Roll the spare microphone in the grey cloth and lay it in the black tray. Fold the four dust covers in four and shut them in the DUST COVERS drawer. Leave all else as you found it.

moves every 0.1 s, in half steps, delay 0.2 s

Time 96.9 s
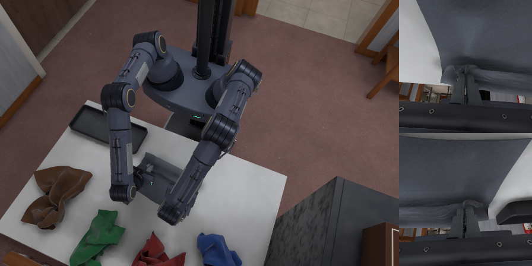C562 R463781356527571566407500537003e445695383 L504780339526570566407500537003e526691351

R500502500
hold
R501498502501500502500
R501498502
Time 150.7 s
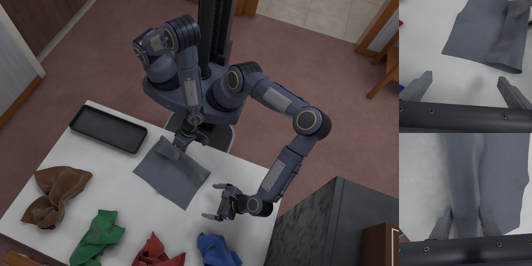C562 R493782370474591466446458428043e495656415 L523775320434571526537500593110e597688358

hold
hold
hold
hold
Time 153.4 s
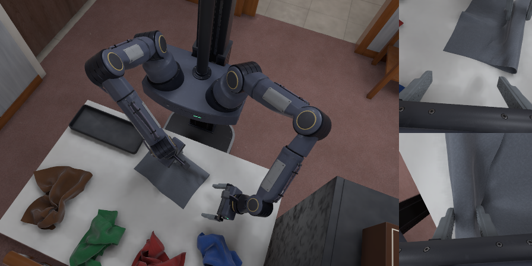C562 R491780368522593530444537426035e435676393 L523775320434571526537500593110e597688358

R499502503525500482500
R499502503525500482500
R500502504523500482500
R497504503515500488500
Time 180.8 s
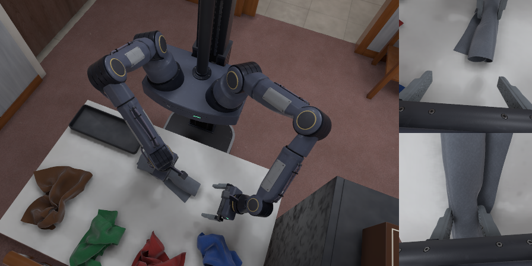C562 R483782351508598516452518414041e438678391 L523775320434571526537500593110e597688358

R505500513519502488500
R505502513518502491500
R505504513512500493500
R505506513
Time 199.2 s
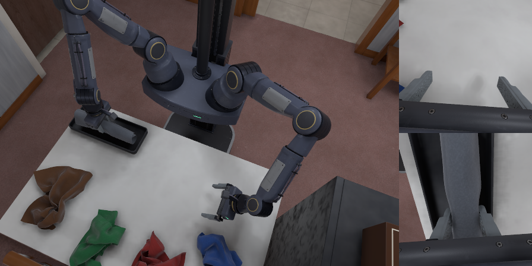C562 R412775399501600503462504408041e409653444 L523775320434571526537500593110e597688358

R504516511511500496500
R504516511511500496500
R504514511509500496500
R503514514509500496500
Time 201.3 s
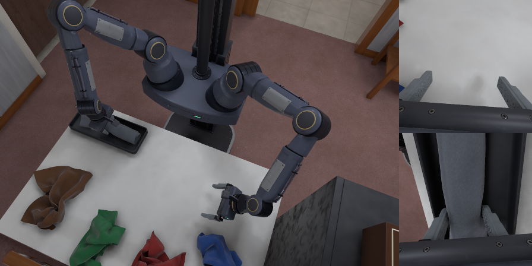C562 R414784404507598518462519409055e405660437 L523775320434571526537500593110e597688358

R498496501
R499486498498500501500
R499472498496500501503
R499466498
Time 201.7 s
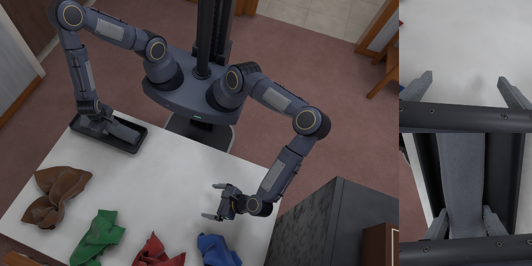C562 R414783404507598517462519409055e405660437 L522775320434571526537500593110e597688358

R499464498496500501504
R499466496
R496464495496500501500
R492458490494500502500
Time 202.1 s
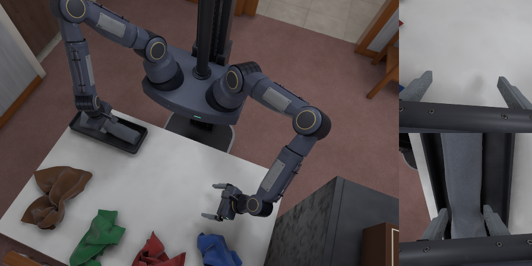C562 R414776403506599515462516409059e408655442 L523775320434571526537500593110e597688358

R489452487493500503500
R486446486491500504500
R484450487491500504500
R490468491
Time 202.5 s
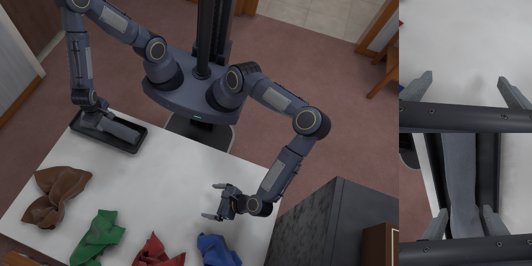C562 R412766400504599510462511408059e412650448 L523775320434571526537500593110e597688358

hold
hold
hold
hold
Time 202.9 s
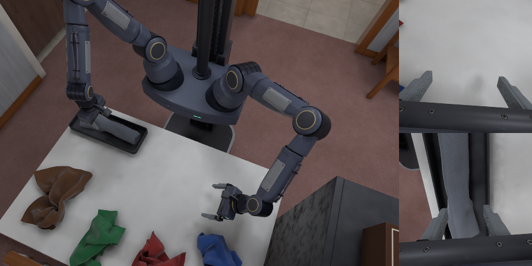C562 R410762399503600508462509408059e413649450 L523775320434571526537500593110e597688358

hold
B500496500
B500485500
B500469500
B500453500
B500444501
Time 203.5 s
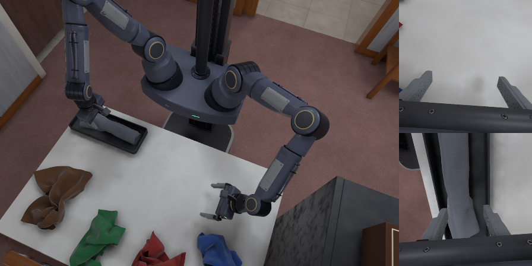C562 R406762401503600508462509408059e408649452 L518775322434570526537500593110e592688360

B500442501
B500447500
B500456500
B500471500
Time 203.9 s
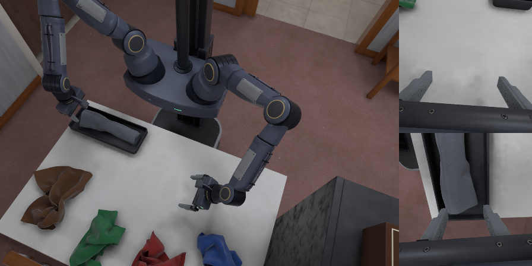C562 R384763410503600508462509408059e387649461 L496775331434571526537500593110e571688369

hold
R506496500
hold
hold
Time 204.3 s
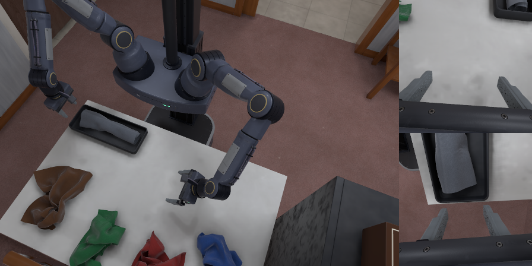C562 R377762412503600508462509408059e380649463 L489775333434571526537500593110e564688371

hold
hold
hold
R499498498 L497496503499498498492
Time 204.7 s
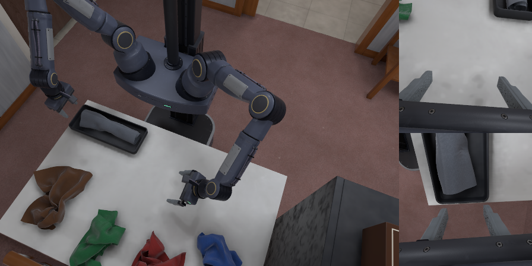C562 R377762412503600508462509408059e380649463 L489775333434571526537500593110e564688371

R490494485498508501500 L472484511500488494500
R481492467498514501497 L445472519499476487483
R473490459496518501500 L430466523500470483500
R474492455497520503500 L429468521501470480475
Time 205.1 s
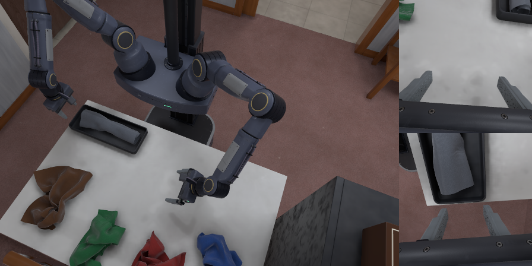C562 R375762409503600507457508410059e379650462 L484773335435574520529499596110e561683373

R474492456497520503500 L430470519502470482500
R476494456496518501500 L432472518500470483491
R476494456496520501500 L428474520500468483500
R478496455497520503497 L430478519499468481491
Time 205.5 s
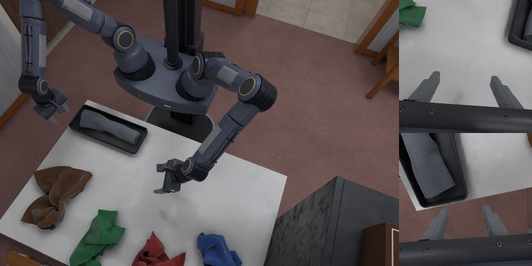C562 R370760399503600505445506416056e378652457 L470767339442581508507496600076e549669375

R478496455497520503500 L429480517499468481500
R478498455496518501500 L433484516500470483492
R478498455496518501500 L433486516500470483500
R480498454495518504497 L432490518501470480492
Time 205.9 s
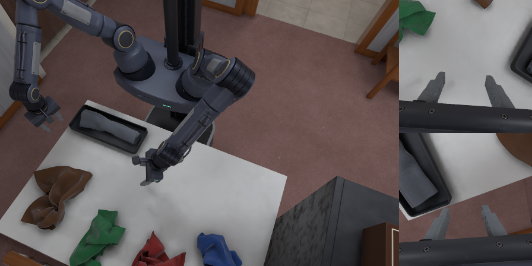C562 R365760390502600503434503425053e376655451 L455763342453588496484496599059e529658379

R482498455495518504500 L433492516502470482500
R484498453497520503500 L431494516500468483500
R481500452498518501500 L427500516502468484500
R482502449498516501500 L422502515508470486500
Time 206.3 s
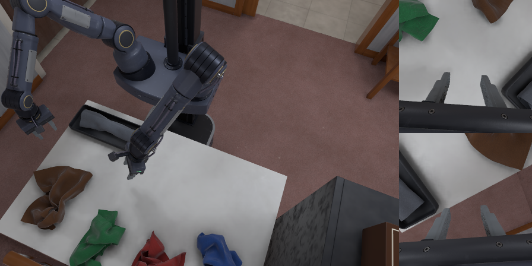C562 R361760380500600500425500434050e375659445 L441762345466593488463499593051e506653387

R481504445498518501500 L417506513512470487500
R483508440500518500500 L413508513513470489500
R483512440500516500500 L409512510510468487500
R484514442500516500500 L410514507510468487500
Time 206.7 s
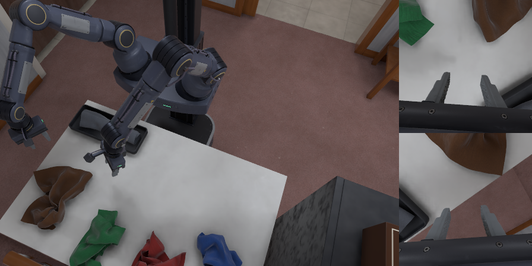C562 R357761368500600500417500444050e374666436 L424763348479597488444497583051e485657392

R484516444498516501500 L412516507511470489500
R487518445499518503500 L418516504511470489500
R489520451501518502500 L428518503511470489500
R492518458500516500500 L441518502511470489500
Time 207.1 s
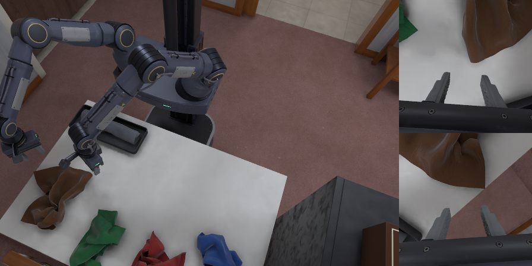C562 R353765357500600500411500455050e375675426 L405766349490599493426497568051e467671394

R495520470498516501500 L456518502511470489500
R496520480498516501500 L471518503509472490500
R499520487500510500500 L487518501504482494500
R501522491 L496520500
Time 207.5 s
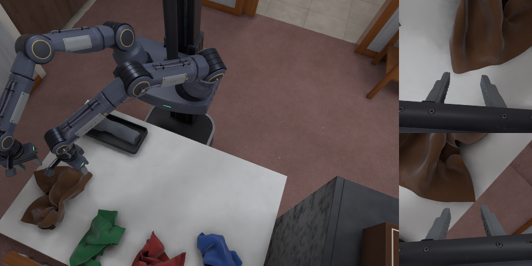C562 R351769350500600500406500465050e376682419 L395770349499600499414500551051e457688394

R501526497 L497522499
R502528499 L498526501
R502530499 L500528500
R502530499 L502524499
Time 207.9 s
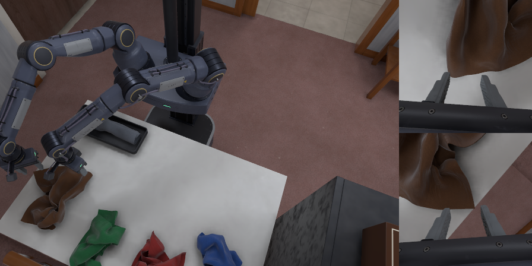C562 R351775348501600500406501467050e376687417 L394776349500600500412501548051e455693393

R501520502 L503516501
L503506501
hold
hold
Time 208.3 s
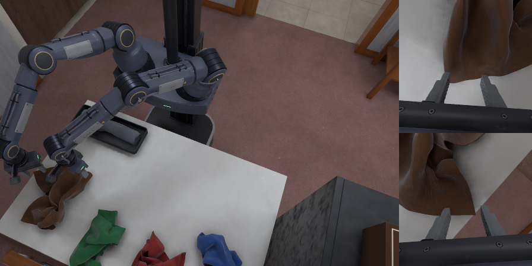C562 R351779348500600500406500467050e375689416 L394779349500600499412500548051e455695392

hold
hold
R504496500 L504496500
R506496500
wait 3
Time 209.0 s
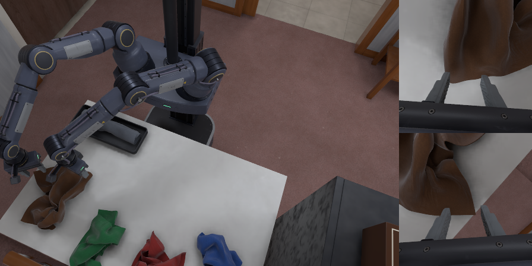C562 R351779348500600500406500467050e375689416 L394779348500600499412500548051e455695392

R511508506 L506508504500498500500
R521518511500502500500 L507518506500496500500
R522522513500504500500 L507524506500494500500
R517518511 L506520504
R509516507 L505516502
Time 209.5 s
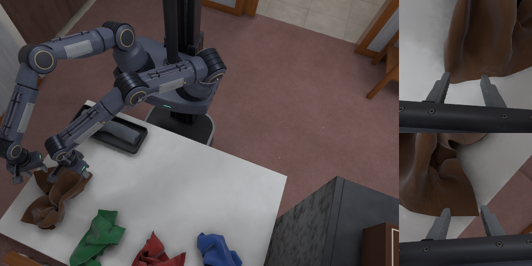C562 R354782349501600500405501468050e376688416 L394782349500600499411500546051e454696392

R505514502 L503514501
R503512501 L503514501
R503510501 L503512501
R503508501 L503508503500498500500
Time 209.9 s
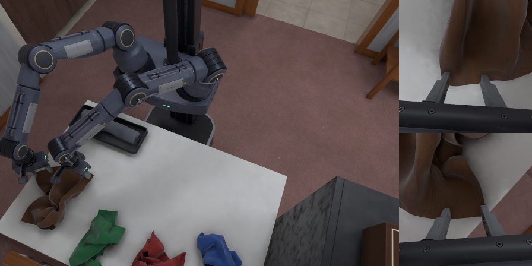C562 R355785350501600500405501468050e375689416 L395785349500600499411501545051e454698392

R503506501 L503506503
hold
L503506503501500502497
L503506503503500501490
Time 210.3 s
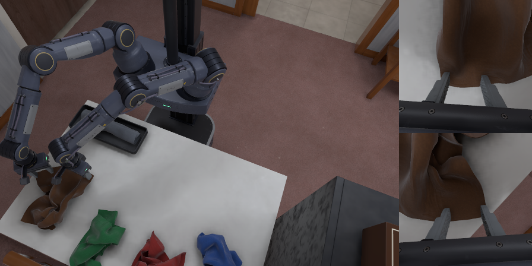C562 R355787350500600500405500468050e375690416 L395787349500600499410501545051e454698392

L503506503502500499490
R503502501 L503506503502500499497
L503506503501500502490
L501506504501500502509
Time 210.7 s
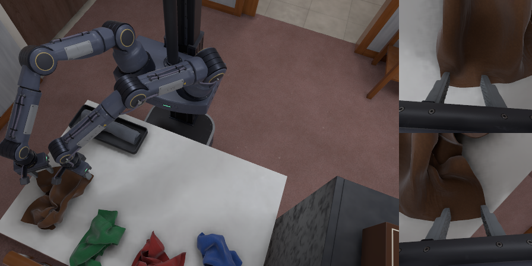C562 R355787350500600500405500468050e375690416 L395787349501600499411501545046e454699392

hold
hold
hold
hold
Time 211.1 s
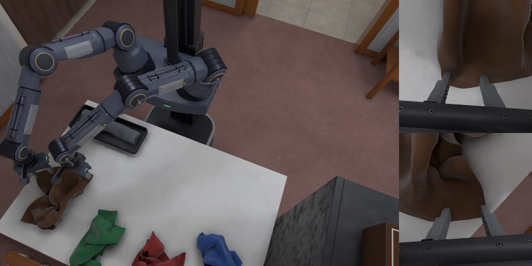C562 R355787350500600500405500468050e375690416 L394787349500600499411501545050e454699392

hold
R503502501500500500494 L504506500500500500493
hold
hold
L505506502503500501504
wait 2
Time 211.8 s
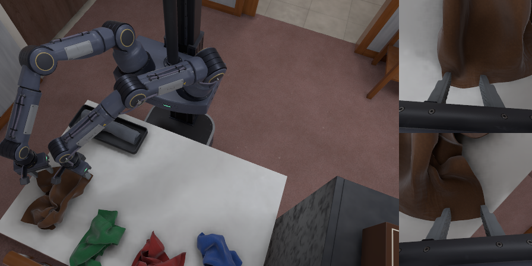C562 R355787350500600500405500469044e375690416 L395787349501600499411501545044e454699392

R503502503500500500495 L501506504500500500497
hold
L503506503501500502495
hold
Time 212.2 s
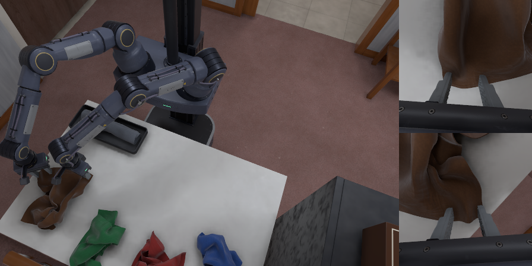C562 R355787350500600500405500469040e375690416 L395787349501600499411501545044e454699392

R505502502500500500496 L503506503501500502495
L501506504
hold
R503502503500500500495 L501506504502500499495
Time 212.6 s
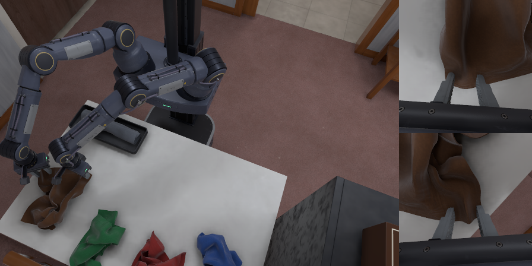C562 R355787350500600499405500469036e375690416 L395787349500600499411501545035e454698392

hold
hold
L501506504501500502500
R503502503502500499495 L501506504501500502495
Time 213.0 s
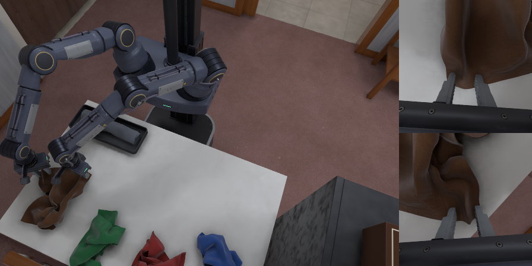C562 R355787350500600499405500469031e375689416 L395787349501600499411501545031e454699392

hold
hold
hold
R504502500501500502495 L501506504501500502494
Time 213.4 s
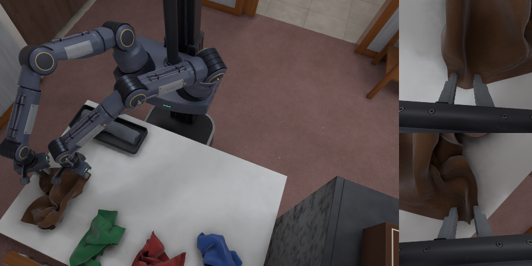C562 R355787350500600500405500469026e375690416 L394787349500600499411501545026e454699392

hold
R505502502500500500500
R503502503
R503502503500500500495 L501506504502500499495
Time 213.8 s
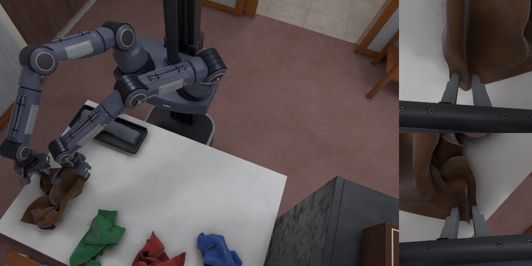C562 R355787350500600500405500469021e376689415 L394786349500600499411500545021e454699392

hold
hold
hold
R503502503500500500495 L501506504501500502495
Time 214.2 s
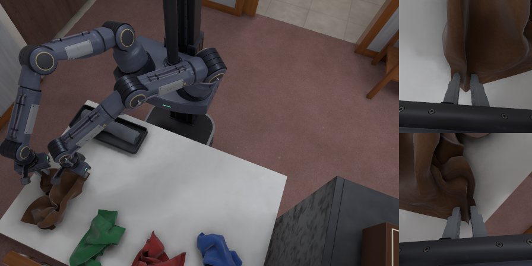C562 R355787350500600500405500469016e376689416 L394786349501600499411501545016e454699392

hold
hold
L504506505
R503502501500500500495 L504506505502500499495
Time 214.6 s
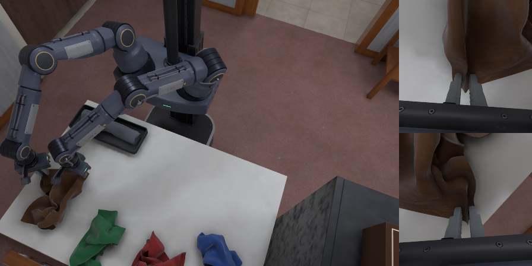C562 R356787350500600500405500469012e376689416 L394786349500600499410500545012e454699392

hold
R503502503500500500503 L503506503500500500503
hold
R503502501500500500495 L503506503500500500495
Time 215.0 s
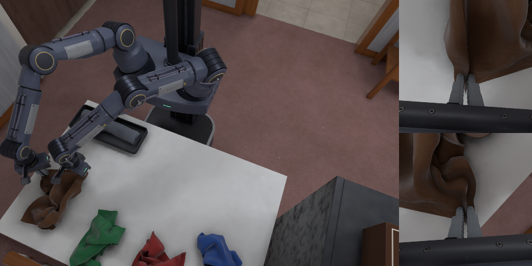C562 R356787350500600500405500469005e376689416 L394786349500600499410500545005e454699392

hold
hold
R503502503
hold
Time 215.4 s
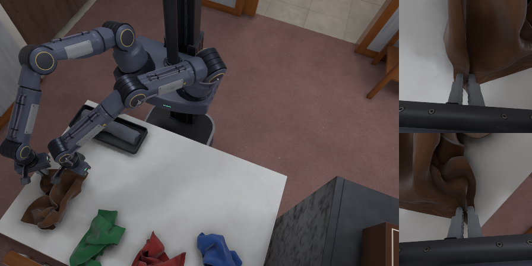C562 R356787350500600500405500469005e376689416 L394786349500600499410500545002e454699392

hold
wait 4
R501480504501506502500 L506484504
R502458506501512502500 L506462504
R504440505501516502500 L507442502
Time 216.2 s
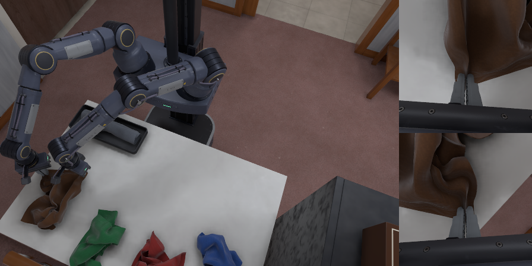C562 R356786350500600500405500470003e376688416 L394786350500600499410500544002e454698392

R507438508500516500500 L509440501
R507438508500516500500 L507438502
R507436508500516500500 L508438503
R511436511500518500500e505468517 L508438503
